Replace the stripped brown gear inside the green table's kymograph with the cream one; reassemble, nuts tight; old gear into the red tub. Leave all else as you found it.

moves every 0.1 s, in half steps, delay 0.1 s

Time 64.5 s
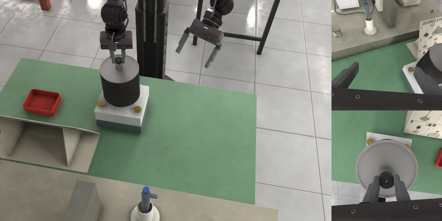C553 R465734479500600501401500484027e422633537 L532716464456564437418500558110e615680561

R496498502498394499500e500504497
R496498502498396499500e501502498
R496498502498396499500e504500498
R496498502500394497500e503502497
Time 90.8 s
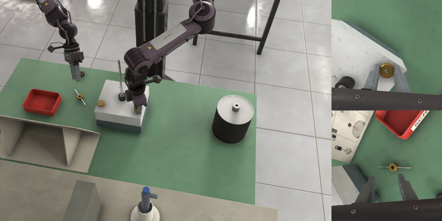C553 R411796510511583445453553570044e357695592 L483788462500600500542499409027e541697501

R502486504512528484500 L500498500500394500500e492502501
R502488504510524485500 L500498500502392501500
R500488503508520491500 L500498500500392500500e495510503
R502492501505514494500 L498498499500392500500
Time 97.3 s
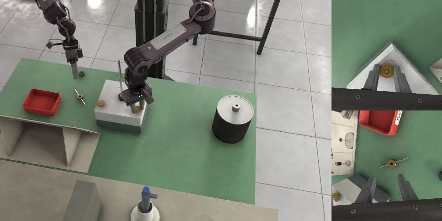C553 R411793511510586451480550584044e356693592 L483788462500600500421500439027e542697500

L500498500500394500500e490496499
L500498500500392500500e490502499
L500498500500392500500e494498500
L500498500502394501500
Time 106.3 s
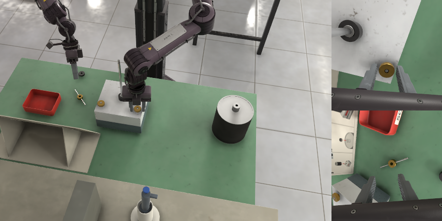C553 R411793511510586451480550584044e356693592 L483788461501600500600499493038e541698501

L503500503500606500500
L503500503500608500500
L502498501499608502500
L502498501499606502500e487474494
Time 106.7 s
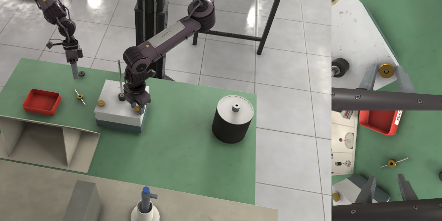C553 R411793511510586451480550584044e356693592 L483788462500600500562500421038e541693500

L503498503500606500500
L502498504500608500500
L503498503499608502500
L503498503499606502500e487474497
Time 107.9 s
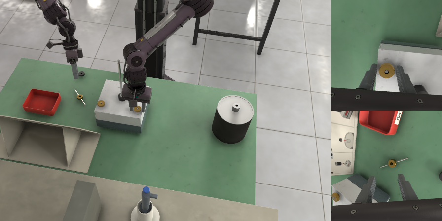C553 R411793511510586451480550584044e356693592 L483788462500600500403500525038e535678499

L502496501500608503500e496500499
L503500503499606502500e490500502
L503500503499606502500e494502500
L502498501499608502500e496504499
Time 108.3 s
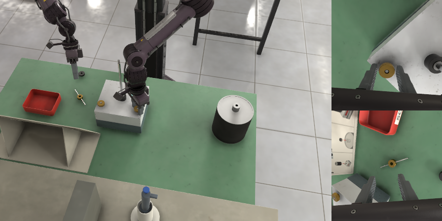C553 R411793511510586451480550584044e356693592 L483788462500600500453499588038e535678499

L500498503500608500500e493508499
L502498501499606502500e493500499
L503500503499600502500e496500499
L503498503500562500500
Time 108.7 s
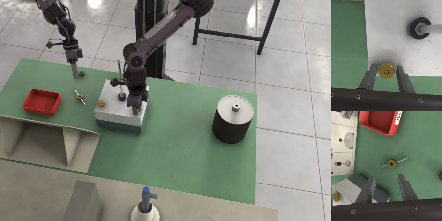C553 R411792511510586451480550584044e356693592 L483787461500600500533500594038e535678499

L503500503500520500500
hold
L503498503500498500478
hold
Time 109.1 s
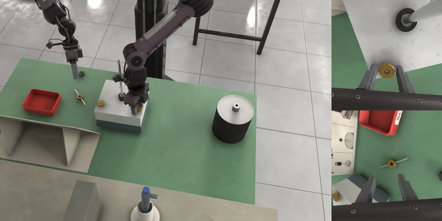C553 R411793511510586451480550584044e356693592 L483788461500600500550500587038e535677499

hold
hold
hold
hold
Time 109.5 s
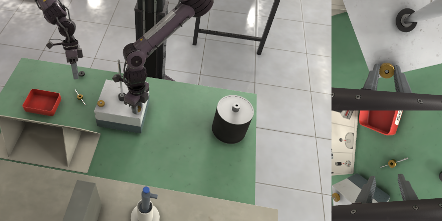C553 R411793511510586451480550584044e356693592 L483788462500600500549500587027e534677499

L502498501500494500500
L502498501500454500500
L502498501500412500500
L502498501500396500500
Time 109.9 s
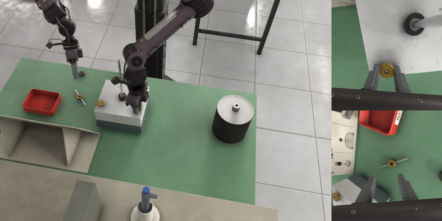C553 R411793511510586451480550584044e356693592 L483788462500600500526500596027e535678499

L502498501500392500500
L502498501500392500500
L502498501501394498500
L502498501501394498500
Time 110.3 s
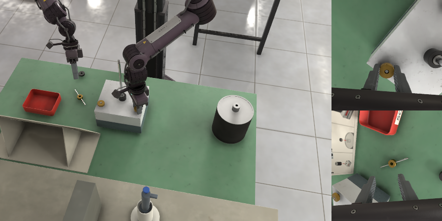C553 R411793511510586451480550584044e356693592 L483788462500600500447500585027e539685499

L502498501500392500500
L502498501500392500500
L502498501502392501500
L502498501502392501500
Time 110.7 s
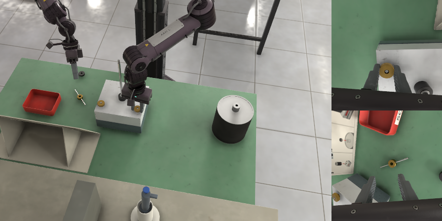C553 R411793511510586451480550584044e356693592 L483788462500600500402500518027e540691499

L500498500501394498500
L500498500500394500500
L500498500500392500500e497506503
L500498500500392500500
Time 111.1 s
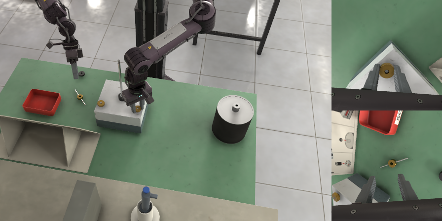C553 R411793511510586451480550584044e356693592 L483788462500600500421500439027e542697500

L500498500500394500500e493498499
L500496500501392498500
L500498500503392500500e490498499
L500496500502394501500
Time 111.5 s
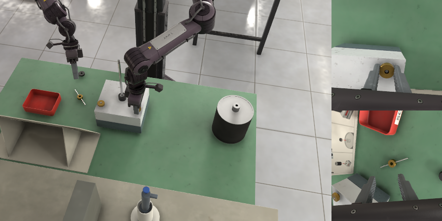C553 R411793511510586451480550584044e356693592 L483788462500600500492500400027e541697501

L500496500500392500500e493498499
L500496500500392500500e491492498
L500496500502394501500e493498499
L500496500502392501500e493500499
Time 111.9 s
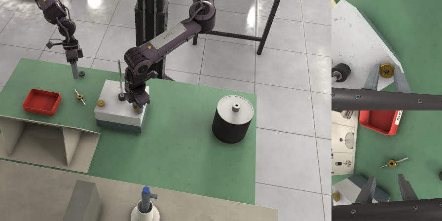C553 R411793511510586451480550584044e356693592 L483788462500600500568500427027e542697500

L500496500500392500500e493500499
L500496500500394500500
L500496500502400501511
L500496500502438501500
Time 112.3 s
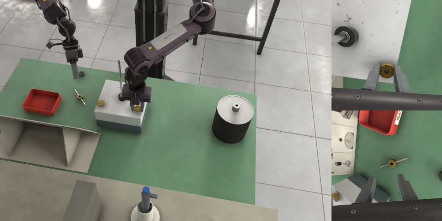C553 R411793511510586451480550584044e356693592 L483788462500600500600500500027e542698501

L500496500500480500500
hold
hold
L503500503
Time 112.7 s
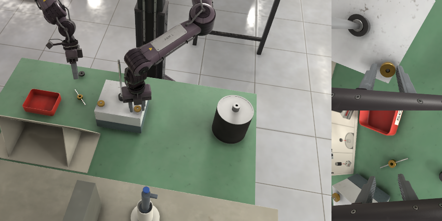C553 R411793511510586451480550584044e356693592 L483787461500600500598500518038e542699501

hold
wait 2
L502498504500546500500
L503498503499590502500
L502498501499604502500e492474493
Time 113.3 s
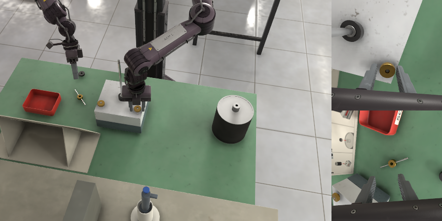C553 R411793511510586451480550584044e356693592 L483787462500600500600500493038e541699501

L503498503500606500500
L503498503500604500500
L503498503499604502500
L503498503499606502500
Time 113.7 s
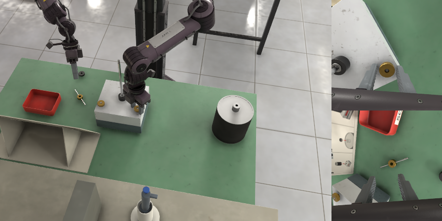C553 R411793511510586451480550584044e356693592 L483787462500600501564500423038e541694500

L503498503499606502500e490474496
L503500503499604502500
L503498503497604500500
L502498504498604499500
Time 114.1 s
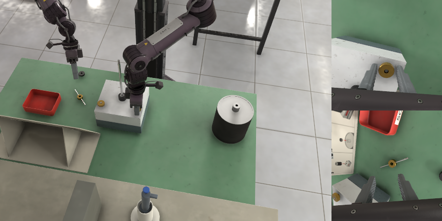C553 R411793511510586451480550584044e356693592 L483787462500600500488500401038e540688499

L503498503500606500500e480470499
L504498501499606502500
L503498503499604502500
L503500503500604500500
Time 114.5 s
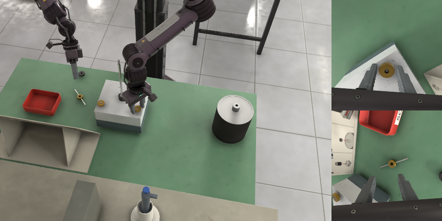C553 R411793511510586451480550584044e356693592 L483787462500600500419500441038e538682499

L502500501500604500500
L502498501499604502500e486484501
L503498503499606502500e497500500
L503498503499604502500e500506500
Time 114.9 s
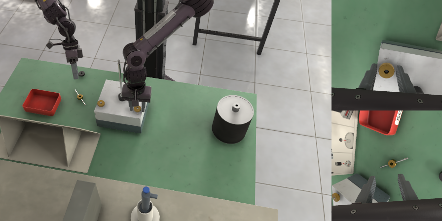C553 R411793511510586451480550584044e356693592 L483787462500600500402500518038e535677499

L503498503500604500500e496508499
L503498503500606500500e493502499
L503500503499606502500e493498502
L502498501499604502500e497504500
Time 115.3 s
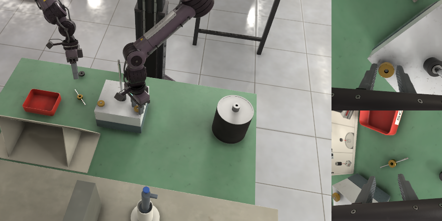C553 R411793511510586451480550584044e356693592 L483787462500600500446500584038e535678499

L503498503500596500500e497506497
L504498501500560500500
L503500503500520500500
hold
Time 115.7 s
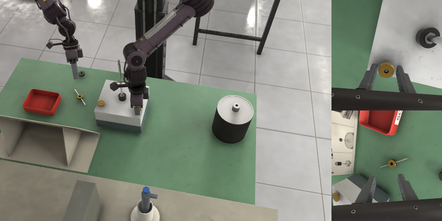C553 R411793511510586451480550584044e356693592 L483787462500600500500500600038e535677499

L502498501502500501478
hold
L503500503
hold
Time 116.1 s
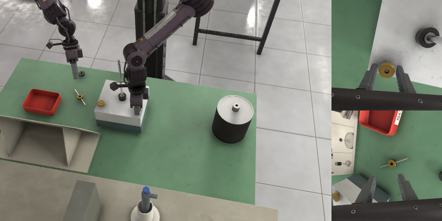C553 R411793511510586451480550584044e356693592 L483787462500600500500500600032e535677499

hold
hold
L503498503500492500500
L502498504500454500500
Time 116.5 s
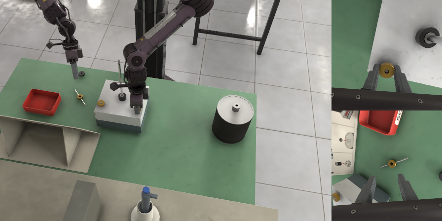C553 R411793511510586451480550584044e356693592 L483787462500600500499500600028e535677499

L502498504500414500500
L503498503500398500500
L503498503501396498500
L503498503501396498500
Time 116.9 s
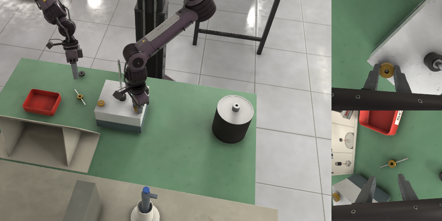C553 R411793511510586451480550584044e356693592 L483787462500600500439500579027e538682499

L503498503500396500500
L502498501500394500500
L502498501503394500500
L502498501502396501500
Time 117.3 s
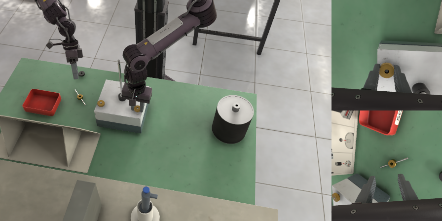C553 R411793511510586451480550584044e356693592 L483787462500600500401500511027e540688499

L502498501500394500500
L502498501501394498500
L502498501500396500500
L502498501500396500500e497514503
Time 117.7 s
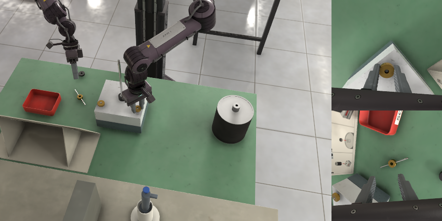C553 R411793511510586451480550584044e356693592 L483787462500600500424500435027e541694500

L502498501503396500500e493504502
L502496501503394500500
L502496501501394498500e493502502
L502496501500396500500e491496498
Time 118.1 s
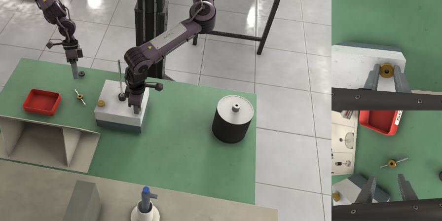C553 R411793511510586451480550584044e356693592 L483787462500600500496500400027e542697500

L502498501502396501500e496494499
L502498501502394501500
L503498503501394498500e492500501
L503498503501396498500e494494500
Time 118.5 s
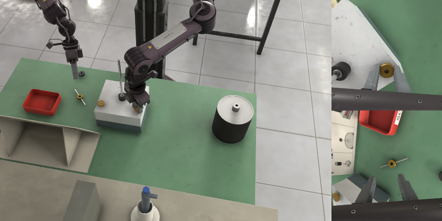C553 R411793511510586451480550584044e356693592 L483787462500600500577500436027e542696500

L502498501500396500500e497496500
L502498501500394500500
L502496501500402500500
L502494501500440500500
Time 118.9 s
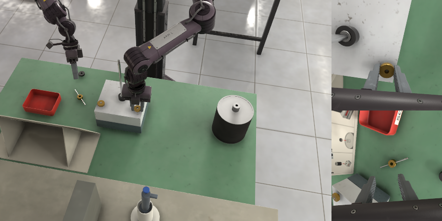C553 R411793511510586451480550584044e356693592 L483787462500600500600500500027e542697500

L502492501
hold
L502496504499500502500
hold
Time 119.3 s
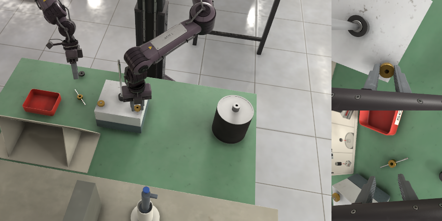C553 R411793511510586451480550584044e356693592 L483786462500600500598500517027e542698501

hold
R507496495503508497494 L502476501
R512492489507518492500 L503452503500502500500e499466492
R516490485509524489500 L509444511500508500500e509448489
